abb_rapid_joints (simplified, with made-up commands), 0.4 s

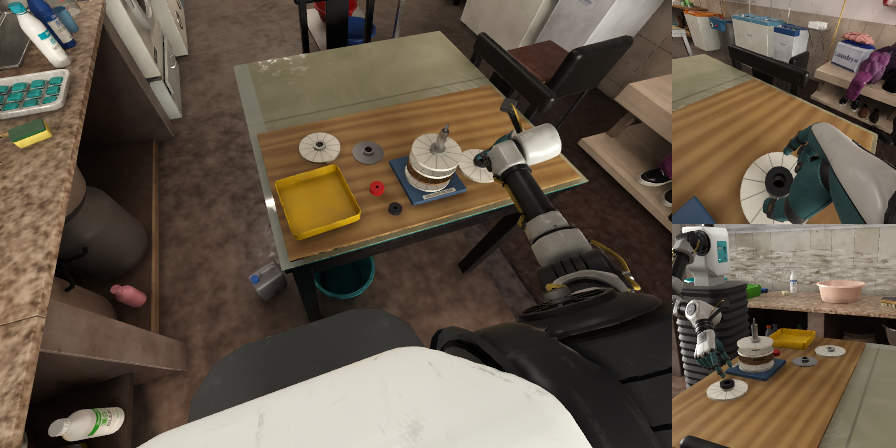R joints 10 47 73 20 -47 80, 500 -631 85, 47 15 -87, 32 -95 0, 42, tips 15 8 124, 14 85 126, 6 44 69, -10 40 61, -22 40 55. Torso joints 365. Base. Camera 69 -28 670, 48 -16 -86, -31 -95 0
MoveAbsJ [10.3,46.9,73.4,20.1,-47.0,80.4], v10, fine, tool0;
g_MoveTo 42.1;
Set_thumb [14.7,7.6,124.3];
Set_index [14.5,85.4,125.5];
Set_middle [6.3,44.0,68.8];
Set_ring [-10.2,39.9,61.1];
Set_little [-21.9,40.4,55.2];
Set_torso [364.9];
Set_base [0.0,0.0,0.0];

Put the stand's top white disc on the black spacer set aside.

MoveAbsJ [-2.7,56.5,98.5,20.0,-59.3,97.8], v300, fine, tool0;
g_MoveTo 41.6;
Set_thumb [14.8,8.1,124.3];
Set_index [15.3,85.1,125.6];
Set_middle [6.3,44.0,73.6];
Set_ring [-10.2,40.0,63.7];
Set_little [-21.2,39.3,60.0];
